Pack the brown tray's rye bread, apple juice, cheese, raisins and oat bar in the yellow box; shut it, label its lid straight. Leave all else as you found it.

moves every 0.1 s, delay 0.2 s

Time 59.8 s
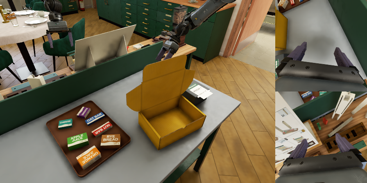C538 R396599474515586452408494460094e390547580 L535624478447577465476526593094e599523453

hold
R500498500 L500498500
R500493500e500493500 L500493500e500493500
R499486500e500485500 L500486500e500486500
R499480500e500480500 L500480500e500480500
R500476500e499478500 L500476500e500476499
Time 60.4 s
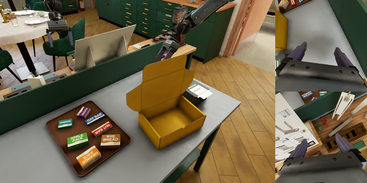C538 R396596474515586452409494460094e390546580 L536621478447577465476526593094e599521453

R500474500e499477499 L500474500e500476499
R500477500e500479499 L500477500e500478500
R500480500e500480500 L499480500e500480500
R501482500e500480500 L500481500e500481500
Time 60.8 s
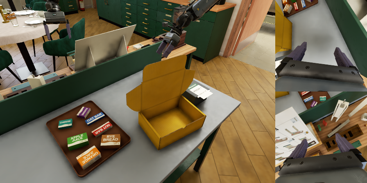C538 R396585474515586452408494460094e390536580 L536610478447577465476526593094e599511453

R500481500e500480500 L500481500e500481500
R500479500e500480500 L500480500e500480500
R500481500e500481500 L500481500e500481500
R500482500e500481500 L500482500e500481500
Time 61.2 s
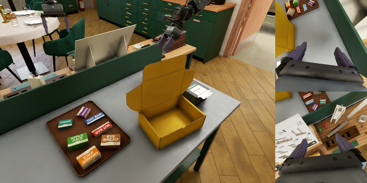C538 R396577474515586452408494460094e390527580 L536602478447577465476526593094e599502453

R500481500e500480500 L500481500e500480500
R500481500e500480500 L500481500e500480500
R500485500e501483501 L500485500e500484501
R500492500e502489501 L500492500e500491501
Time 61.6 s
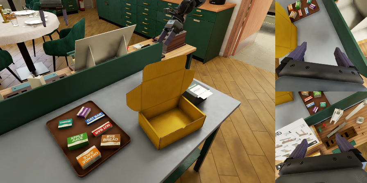C538 R396568474515586452408494460094e390518580 L535593478447577465476526593094e599494453

R500498500
hold
hold
hold
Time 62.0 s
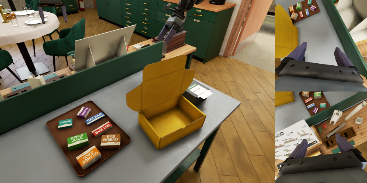C538 R396565474515587452408494460094e390513580 L535590478447577465476526593094e599489453

hold
B500501498
B499505490
B499511479
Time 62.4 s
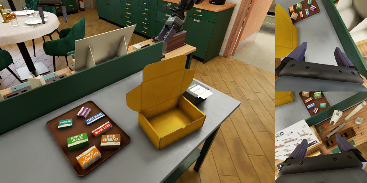C538 R396565474515586452408494460094e390513580 L535590478447577465476526593094e599489453

B498517468
B498522459
B498527450
B497531442
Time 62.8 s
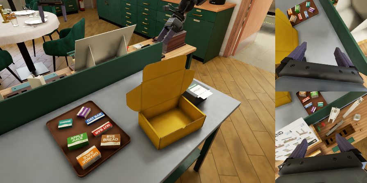C538 R394565479512586451406494467094e395513584 L533590472444577469483526595094e595489445

B497534434
B497537429
B498539426
B498540423
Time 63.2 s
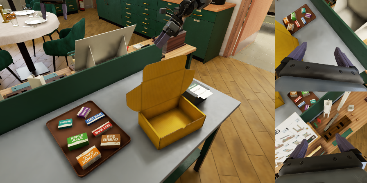C538 R390565491502586450401494485094e409513594 L525590459439577480501526596094e582489422

B497540422
B497540424
B498539426
B498537430
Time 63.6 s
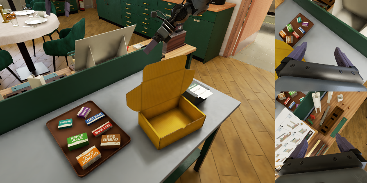C538 R387565508490586451401494509094e430513603 L511590444436577494524526593094e558489395

B497534435
B497530441
B498526449
B498522458
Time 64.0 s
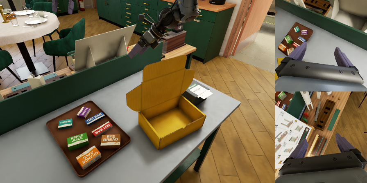C538 R389565522480586454405494530094e451513606 L497590434437577508543526586094e531489376

B498517468
B499511479
B500505490
hold
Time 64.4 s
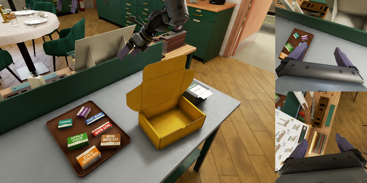C538 R391565531475586456409494541094e464513606 L488590430438577515553526581094e513489367

hold
hold
hold
L495503489501499500473
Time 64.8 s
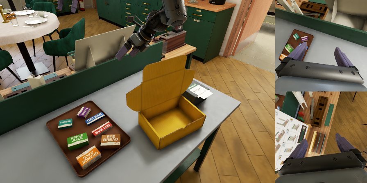C538 R391565531474586457409494542094e466513606 L487590430438577516554526580094e510489366

L489506476502497500500
L483508464503496500500
L479511458503494499500
L476512455503493499500
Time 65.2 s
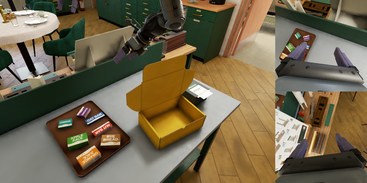C538 R391565531474586457409494542094e466513606 L484592423438576516551525582094e509486366

L475511454503492499500
L476511454503490499500
L478511453503489499500
L481510452504488500500
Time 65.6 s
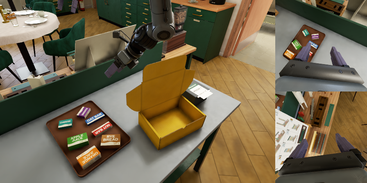C538 R391565531474586457409494542094e466513606 L473597403437576513542520589067e506477365

L485510450504487500500
L489511450504487500500
L492513449504487500500
L497517451504488500500
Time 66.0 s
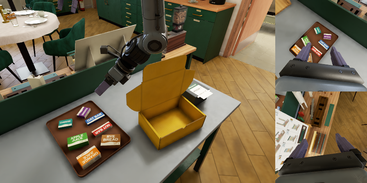C538 R391565531474586457409494542094e466513606 L466602381435576505525514596067e505476365

L500522453505488501500
L504530461505489502500
L508538470504491503500
L511544485504492503500
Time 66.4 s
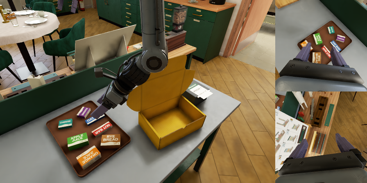C538 R391565531474586457409494542094e466513606 L465610359434575499506507600067e506482366

L512546497504494503500
L511538504502496503500
L509527506501497502500
L504514503500498501500
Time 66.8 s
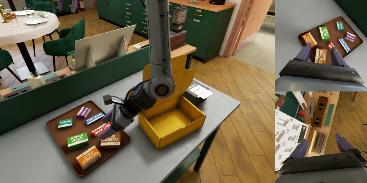C538 R391565531474586457409494542094e466513606 L470629354430572497496500600067e512504371

hold
hold
hold
hold
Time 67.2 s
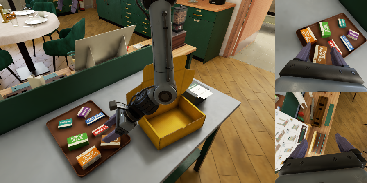C538 R391565531474586457409494542094e466513606 L471634355429571496494500600067e515513376

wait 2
L501510502
L501520504
L501523505
L500519501
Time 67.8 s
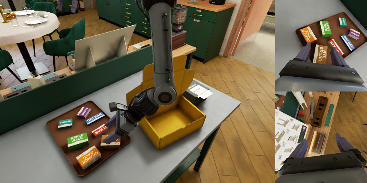C538 R391565531474586457409494542094e466513606 L471637355430571496494500600067e515515377

L500517500
L501516500
L500515500
L500513500
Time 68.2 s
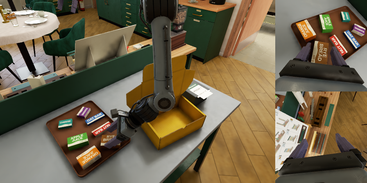C538 R391565531474586457409494542094e466513606 L472646356429571496494500600067e518526384

L500508500
hold
hold
hold
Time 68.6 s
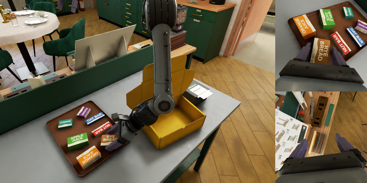C538 R391565532474587457409494542094e466513606 L472650357430571496494500600067e519534392

L500500501500500500497
L500500500500500500496
hold
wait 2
L500500500500500500497
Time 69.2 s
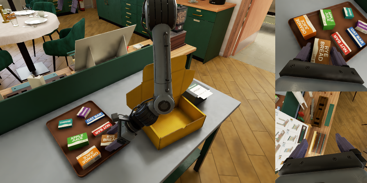C538 R391565531474586457409494542094e466513606 L472650356430571496494500600067e519534392

hold
L500500500500500500497
hold
L500500500500500500497
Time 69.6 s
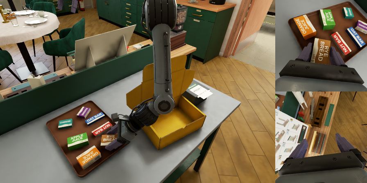C538 R391565531474586457409494542094e466513606 L472650356430571496494500600060e519534392

hold
L500501500500500500497
hold
hold
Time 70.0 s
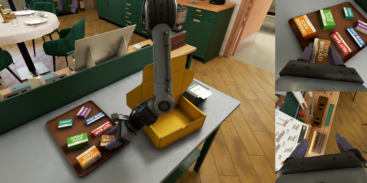C538 R391565531474586457409494542094e466513606 L472650356429571496494500600054e519534392

L500501501
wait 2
L499491501
L500480501
L505473496500499500500e490465469
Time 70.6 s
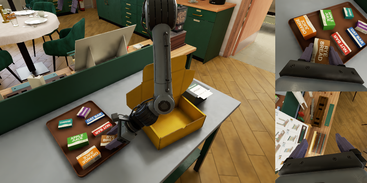C538 R391565531475586457409494542094e466513606 L472650357430571496494500600052e519534392

L513473497500498500500
L525475498500494500500
L536476498500490500500
L540475502501488501500
